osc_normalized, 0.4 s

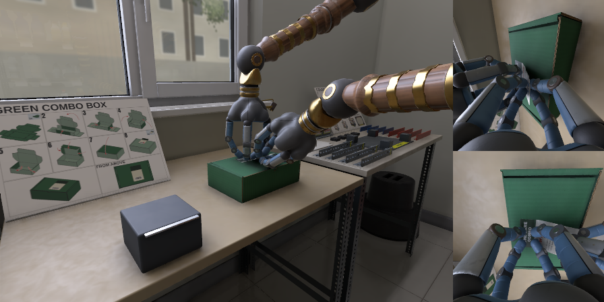R 621 61 853, 4 0 -100, -70 71 -3, 22, tips 0 -21 179, 20 0 178, 1 20 178, -21 0 179. L 542 62 861, 78 -3 -62, -46 -70 -55, 9, tips 0 12 177, 15 -1 178, 1 -16 178, -12 0 178. Base. Camera 57 583 1067, 76 -59 -26, -62 -79 -1

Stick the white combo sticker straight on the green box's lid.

[0.002, 0.000, -0.002, 0.000, 0.000, 0.000, 0.74, 0.000, 0.000, 0.000, 0.000, 0.000, 0.000, -0.006, 0.009, 0.002, 0.000, 0.000, 0.000, -0.010, -0.005, 0.018, 0.000, 0.000, 0.000, 0.50, 0.000, 0.126, 0.005, 0.073, 0.007, 0.004, -0.006, -0.079, -0.001, -0.152, 0.004, -0.008, 0.000, 0.000, 0.000]
